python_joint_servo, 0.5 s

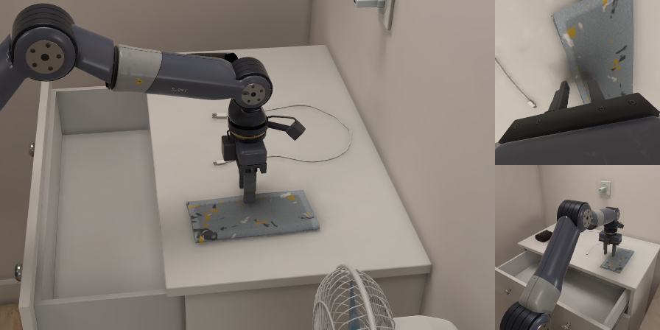R joints -3 54 48 0 77 1, 662 30 977, 1 -1 -100, 3 -100 1, 36. Torso joints 511. Camera 466 -1152 1897, 13 80 -59, 99 -15 2
arm.servo_j([-0.051, 0.948, 0.842, -0.006, 1.345, 0.020])
arm.gripper.move(0.036)
torso.move(0.511)

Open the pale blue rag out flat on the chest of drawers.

arm.servo_j([-0.051, 0.964, 0.853, -0.006, 1.319, 0.020])
